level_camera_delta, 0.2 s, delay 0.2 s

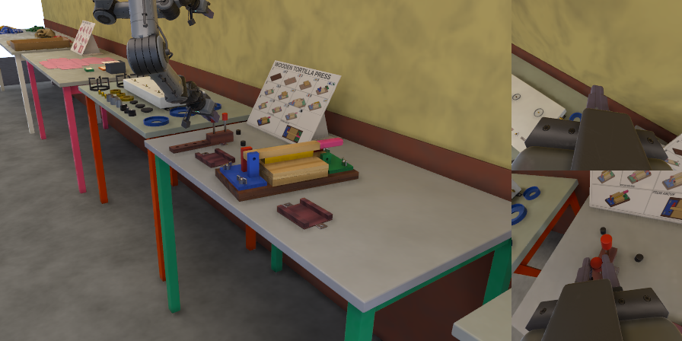R -163 481 1701, 35 62 70, 89 0 -45, 22. L -208 145 2236, 49 42 76, 84 0 -54, 0. Base. Camera 1407, 0 38 92, 100 0 0

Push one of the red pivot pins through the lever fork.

R499489500500500500479 L500500500 B500500500
